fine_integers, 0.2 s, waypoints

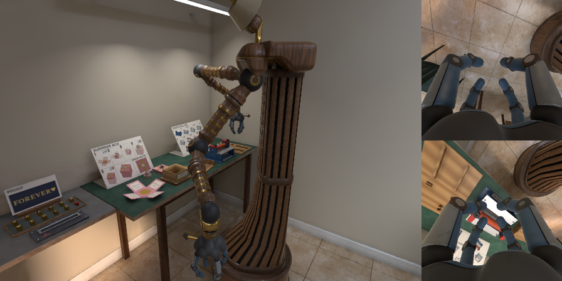R 127 -599 243, 0 0 -100, 59 81 0, 38, tips 0 -29 178, 29 0 179, 0 29 179, -29 1 178. L 256 738 -3, 0 0 -100, 52 -86 0, 59, tips 0 40 179, 39 0 179, 0 -39 179, -39 0 179. Base. Camera 190 1549 826, 8 -95 -30, -100 -8 0
12745,-59937,24338,-9733,-29855,23,3850,0,-2890,17840,2887,-16,17861,50,2920,17925,-2941,54,17845,25641,73814,-255,30248,8400,-45,5921,0,3951,17864,3927,0,17864,0,-3930,17859,-3927,0,17859,0,0,0

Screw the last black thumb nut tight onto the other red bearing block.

done
